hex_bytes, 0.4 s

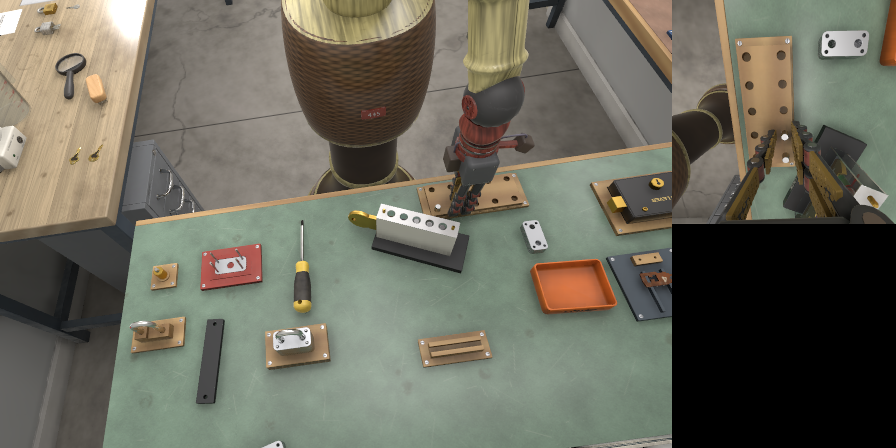R 184 716 445, -1 100 1, 12 1 -99, 24. Base. Camera 753, -8 87 49, 100 9 0

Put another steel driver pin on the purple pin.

7FE805801800800800FFF800800800
